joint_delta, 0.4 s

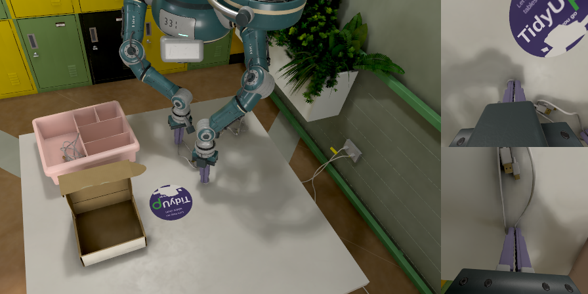R joints 48 -9 -108 66 -124 72 41, 195 44 765, -5 -8 -100, 73 -68 2, 3. L joints 67 33 -122 78 -114 46 -113, 323 215 764, 6 8 -99, 6 -100 -8, 2. Torso joints 633. Camera 1058 471 1762, -66 -19 -72, -38 92 10

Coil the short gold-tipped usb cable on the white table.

R541482434494567460050497 L498494498523474512539498
